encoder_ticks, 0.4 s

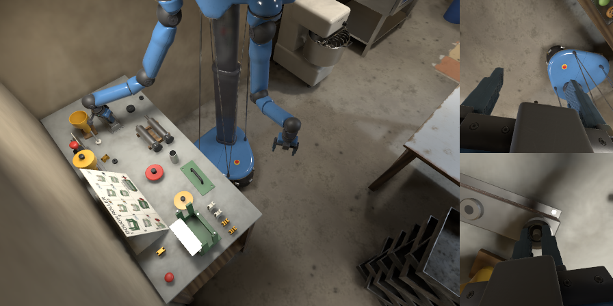R joints 50 26 62 -10 -97 132, 349 -603 81, -25 1 -97, 5 100 0, 18. L joints 40 2 113 0 -115 -40, 351 441 174, 0 0 -100, 0 -100 0, 94. Torso joints 833. Base. Camera 1135 342 1380, -50 -12 -86, -26 97 1
2621,2341,2754,1929,939,3549,18,2501,2070,3337,2048,737,1596,94,833,0,0,2048

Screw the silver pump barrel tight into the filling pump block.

2622,2339,2775,1928,921,3544,25,2501,2070,3338,2048,737,1596,94,833,0,0,2048
